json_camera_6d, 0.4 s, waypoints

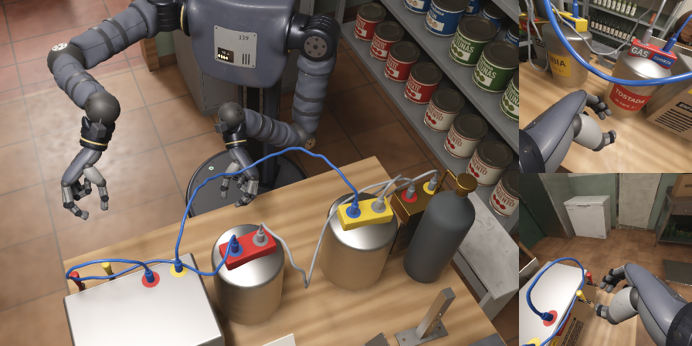R -366 79 1222, 32 90 30, -91 38 -15, 29, tips 15 25 124, 24 69 125, 6 69 125, -10 40 66, -21 39 59. L -74 68 1485, -43 89 17, -87 -46 20, 28, tips 15 -25 124, 23 -69 125, 6 -69 125, -10 -40 66, -22 -39 59. Base. Camera 2165, 1 -60 -80
{"right": {"position": [-0.366, 0.079, 1.222], "rotation": [0.249, 0.226, -0.942, -0.912, 0.381, -0.150], "gripper": 0.029, "thumb": [0.015, 0.025, 0.124], "index": [0.024, 0.069, 0.125], "middle": [0.006, 0.069, 0.125], "ring": [-0.010, 0.040, 0.066], "little": [-0.021, 0.039, 0.059]}, "left": {"position": [-0.074, 0.068, 1.485], "rotation": [-0.253, 0.060, -0.966, -0.865, -0.460, 0.198], "gripper": 0.028, "thumb": [0.015, -0.025, 0.124], "index": [0.023, -0.069, 0.125], "middle": [0.006, -0.069, 0.125], "ring": [-0.010, -0.040, 0.066], "little": [-0.022, -0.039, 0.059]}, "base": [0.000, 0.000, 0.000]}

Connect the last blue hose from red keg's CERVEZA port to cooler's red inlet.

{"done": true}
